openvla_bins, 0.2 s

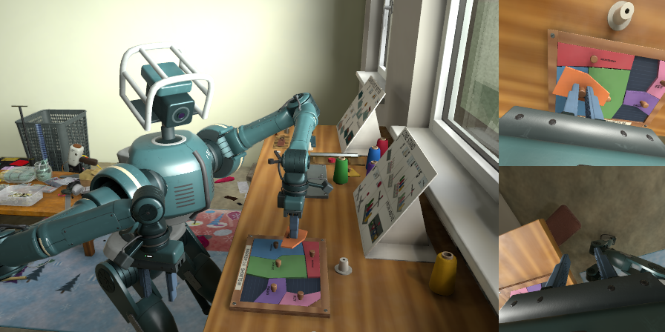R -190 268 885, 2 93 37, -97 -7 24, 46. L 123 181 1149, 2 93 37, -20 37 -91, 13. Base. Camera 676, -2 -93 -37

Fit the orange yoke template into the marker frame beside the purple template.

128 128 128 128 128 128 107 106 139 102 129 121 126 0 128 128 128
